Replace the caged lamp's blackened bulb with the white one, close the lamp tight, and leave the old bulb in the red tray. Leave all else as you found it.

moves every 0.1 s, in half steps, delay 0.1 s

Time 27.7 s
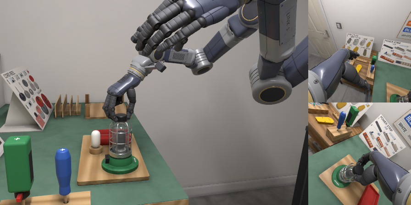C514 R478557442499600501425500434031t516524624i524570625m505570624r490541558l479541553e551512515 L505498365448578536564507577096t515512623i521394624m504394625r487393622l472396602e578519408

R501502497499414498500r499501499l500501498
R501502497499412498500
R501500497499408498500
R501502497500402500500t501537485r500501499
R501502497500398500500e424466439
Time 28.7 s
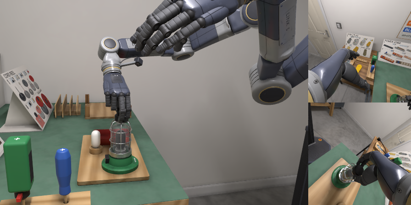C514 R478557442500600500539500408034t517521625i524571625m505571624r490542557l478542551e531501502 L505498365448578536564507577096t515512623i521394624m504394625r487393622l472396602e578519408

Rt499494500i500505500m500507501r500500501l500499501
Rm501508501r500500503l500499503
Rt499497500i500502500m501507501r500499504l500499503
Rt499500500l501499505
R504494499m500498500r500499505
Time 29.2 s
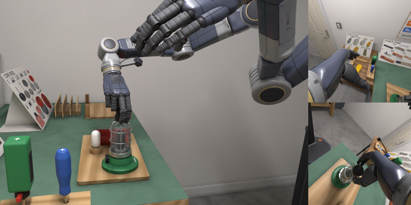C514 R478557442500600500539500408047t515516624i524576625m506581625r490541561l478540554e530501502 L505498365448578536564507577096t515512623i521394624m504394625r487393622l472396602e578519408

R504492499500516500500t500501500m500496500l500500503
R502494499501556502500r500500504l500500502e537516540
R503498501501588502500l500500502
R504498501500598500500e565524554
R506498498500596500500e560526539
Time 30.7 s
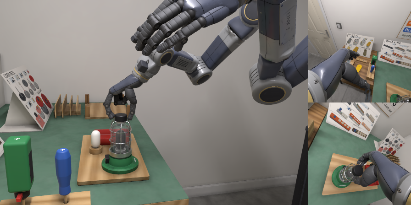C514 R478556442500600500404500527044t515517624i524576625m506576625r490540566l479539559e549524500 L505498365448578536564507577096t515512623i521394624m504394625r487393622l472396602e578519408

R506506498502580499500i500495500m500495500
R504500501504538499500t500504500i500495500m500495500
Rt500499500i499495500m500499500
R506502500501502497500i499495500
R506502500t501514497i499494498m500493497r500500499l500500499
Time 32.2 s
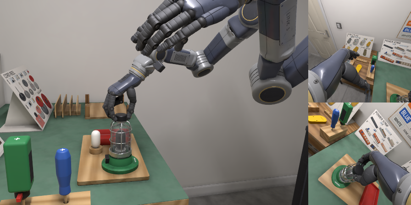C514 R478557441499600501413500450031t516523624i524569625m505569625r490541558l479540553e552517512 L505498365448578536564507577096t515512623i521394624m504394625r487393622l472396602e578519408

R502504499499410498500t501538485r499501498l500501499
R502504499500410500500
R502504499500404500500
R500504500500398500500i498480494r500502499l500501499
R500500500500396500500
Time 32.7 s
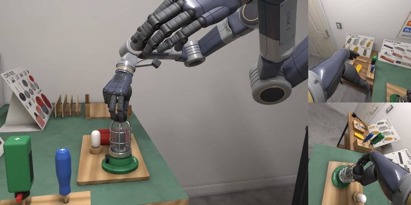C514 R478556442499600500492500400031t516523624i524569625m505569625r490542556l478541551e541506511 L505498365448578536564507577096t515512623i521394624m504394625r487393622l472396602e578519408

R501496497500402500500e424458437
R501496496500436500500
R501496497500474500500
hold
hold
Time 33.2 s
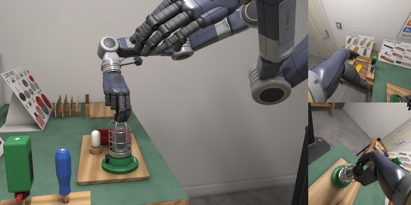C514 R478556442500600500539500408030t514524624i525568625m505570625r490543556l478542551e531500503 L505498365448578536564507577096t515512623i521394624m504394625r487393622l472396602e578519408

R504476499500502500500
R503450497500508500500
R503420497501526502500
R501398497500544500500e515468544
R492388496500556500500
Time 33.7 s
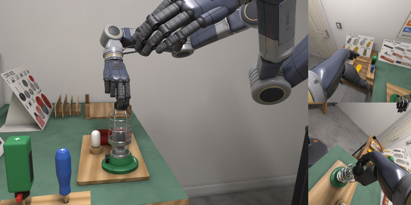C514 R478544441499600500526500404030t514524624i525568625m505570625r490543556l478542551e532498506 L505498365448578536564507577096t515512623i521394624m504394625r487393622l472396602e578519408

R475400494500562500500
R435444482500560500500
R397488471500554500500e458472457
R380510465500552500500e450474439
R378516465500552500500e450478428
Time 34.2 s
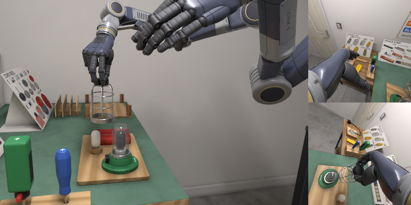C514 R461528438500600500473500404030t513524624i525568625m505570625r490543556l478542551e529489508 L505498365448578536564508577096t515512623i521394624m504394625r487393622l472396602e578519408

R383524468501554502500e454484421
R394536473501556502500e461490416
R416562478501562502500
R442592484503566501500
R471610491503564503500
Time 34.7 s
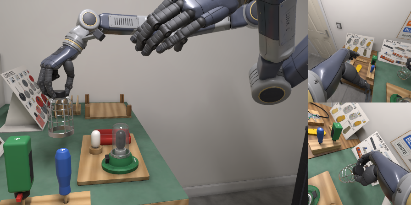C514 R432540430501600500427501432030t513524624i525568625m505570625r490543556l478542551e518485488 L505498365448578536564507577096t515512623i521394624m504394625r487393622l472396602e578520408

R492616496501560504500
R502610499501552502500e503534465
R504598501503542501500e502528455
R506570500503526501500t505537485i496480493e502524461
R506546500t504529490i497485495m500485494e503518472
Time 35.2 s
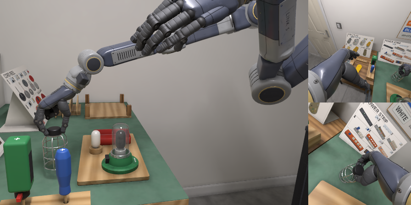C514 R429568429501600500404501473030t513524624i525568625m505570625r490543556l478542551e519494478 L505498365448578536564507577096t515512623i521394624m504394625r487393622l472396602e578519408

R506522500t501510498i499495499m500495499
Rt499500500i501501500m500501500
Rt500499500i501503500m500503500
R503506501t500498500i500504500m500504500
Rt500497499i500505500m500505500
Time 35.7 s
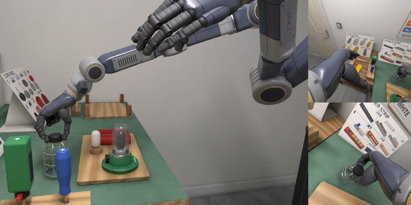C514 R429571429500600500403500475035t513520624i525570625m505572625r490543556l478542551e519496475 L505498365448578536564507577096t515512623i521394624m504394625r487393622l472396602e578520408

Rt501491499i500512500m501508500r500498504l500498504
Rt501493500i499513500m501506500r500499503l500499503
Rt501497501i499512501m501503500r500498507l501498506
Rr500499504
Ri500499500r500500504l500500503
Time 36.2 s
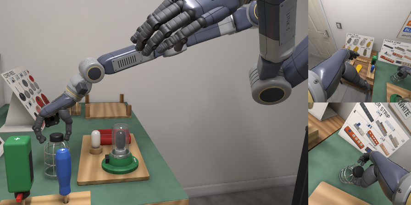C514 R429572429500600500403500475054t514513624i524584625m506580625r490541561l478539556e519497474 L505498365448578536564507577096t515512623i521394624m504394625r487393622l472396602e578520408

Ri500495500r500500502l500500502
Rr500500502
hold
Rr500500502l501500501
Rr500499501
Rr500499501
R504486499498502501500t500492500i500508500m500508500
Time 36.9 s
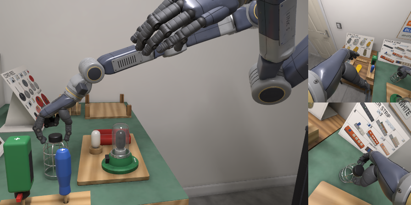C514 R429572429500600501403501475051t515514625i524580626m506580625r490541566l479539559e519497474 L505498365448578536564507577096t515512623i521394624m504394625r487393622l472396602e578519408

R504466501491504499500t500488500i500512500m500512500
R511446507484508497500
R523432513475514496500
R549444526469518496500
R579474541465524495500e556520616
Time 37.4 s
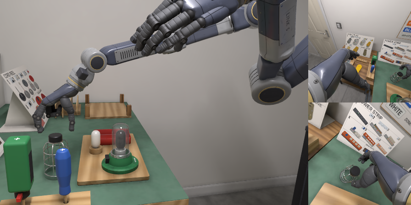C514 R431562430502599489402500482073t514503625i524591626m506591625r490540566l479539559e520494485 L505498365448578536564507577096t515512623i521394624m504394625r487393622l472396602e578520408

R600496546461526496500e580540617
R607504546459526497500e602556603
R607506546460526499500e621570583
R607506546460526501500e638576563
R606506544461526503500e653576541
